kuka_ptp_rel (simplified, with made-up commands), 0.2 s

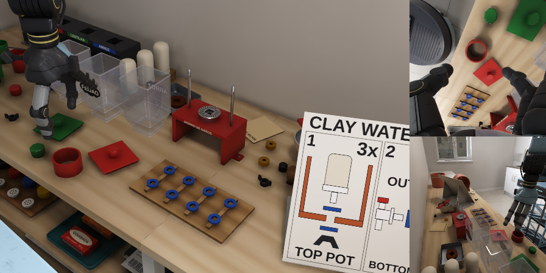R joints -37 25 2 124 -2 31 12, 465 331 158, 0 0 -100, 87 49 0, 95, tips 0 -60 176, 30 125 157, 0 58 178, -30 124 158. Torso joints 493. Camera 22 -457 728, 62 51 -59, 64 -76 2

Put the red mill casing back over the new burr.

PTP_REL {A1 -0.14, A2 4.06, A3 0.02, A4 0.80, A5 -0.52, A6 -4.82, A7 -0.12}
GRIP(96.1)
